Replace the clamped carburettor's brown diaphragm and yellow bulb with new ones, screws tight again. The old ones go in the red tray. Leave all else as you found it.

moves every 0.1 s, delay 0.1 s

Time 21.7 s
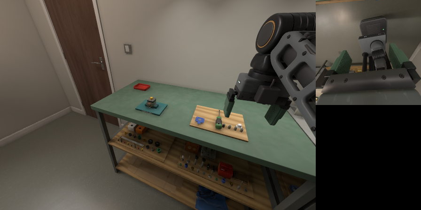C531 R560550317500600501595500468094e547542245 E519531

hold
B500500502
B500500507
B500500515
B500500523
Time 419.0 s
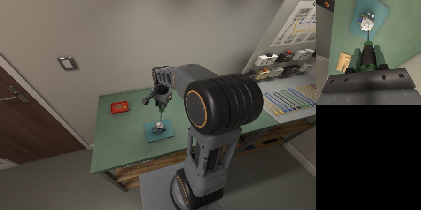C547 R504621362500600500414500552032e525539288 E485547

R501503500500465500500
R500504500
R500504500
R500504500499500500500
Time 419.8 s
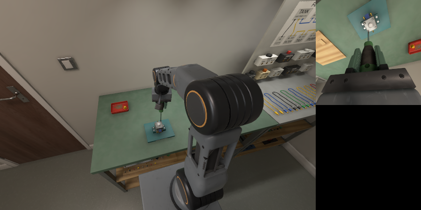C547 R504622362500600500400500500032e525539288 E485547

R499503500500560500500
R499503501499560500500
R499503501499560500500
R499503501499561500500
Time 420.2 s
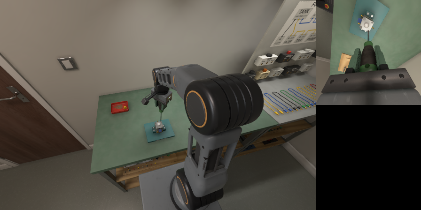C547 R504622363500600501430499572032e525539288 E485547

R500503501500561499500
R500503501500560500500
R501503501500560500500
R501503501500561500500
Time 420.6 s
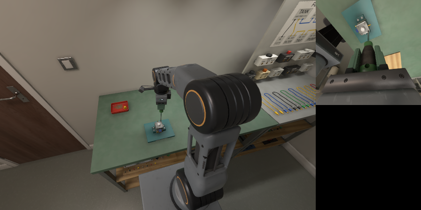C547 R503622363500600500512500599032e525539289 E485547

R501503501500561499500
R501503501499560499500
R501503501500560500500
R501503500500561500500
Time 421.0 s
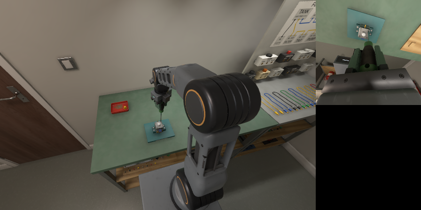C547 R504622363500600500584500554032e525539289 E485547

R501503500500561499500
R501503500500560499500
R501503499500560500500
R502503499500561500500
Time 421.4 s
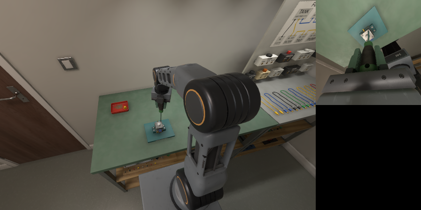C547 R504622363500600500595500468032e525539289 E485547

R501503499500561500500
R501503499500560499500
R500503499500560499500
R500503499500557500500
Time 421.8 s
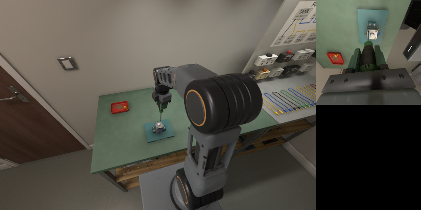C547 R504622363500600500535500406032e525539288 E485547

R500500499500536500500
R500498500500510500500
R500497501499478500500
R500498501499454500500
